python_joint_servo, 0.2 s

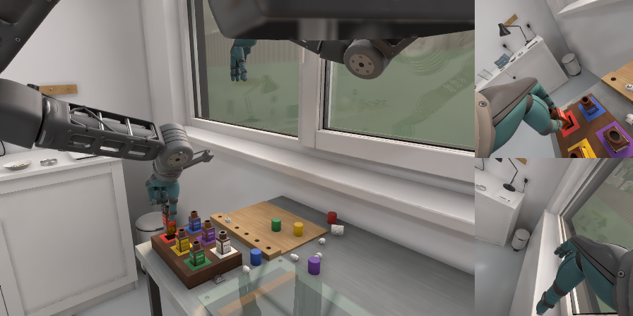R joints 58 8 -43 79 20 -90 39, 672 -45 420, 0 0 -100, 100 1 0, 96, tips 15 -12 123, 21 106 124, 4 106 125, -13 107 122. L joints 26 53 -77 113 0 -71 98, 405 226 98, 0 0 -100, -94 -34 0, 12, tips 15 -27 124, 15 -63 125, 6 -45 63, -11 -43 56. Torso joints 492. Camera -325 234 432, 93 -25 -27, -26 -96 -3
right.servo_j([1.012, 0.145, -0.746, 1.381, 0.354, -1.565, 0.677])
right.gripper.move(0.096)
right.move_thumb(0.015, -0.012, 0.123)
right.move_index(0.021, 0.106, 0.124)
right.move_middle(0.004, 0.106, 0.125)
right.move_ring(-0.013, 0.107, 0.122)
left.servo_j([0.462, 0.921, -1.335, 1.972, 0.002, -1.247, 1.705])
left.gripper.move(0.012)
left.move_thumb(0.015, -0.027, 0.124)
left.move_index(0.015, -0.063, 0.125)
left.move_middle(0.006, -0.045, 0.063)
left.move_ring(-0.011, -0.043, 0.056)
torso.move(0.492)

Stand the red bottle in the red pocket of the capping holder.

left.servo_j([0.454, 0.909, -1.334, 1.949, -0.005, -1.233, 1.718])
left.gripper.move(0.000)
left.move_thumb(0.016, -0.043, 0.119)
left.move_index(0.017, -0.049, 0.121)
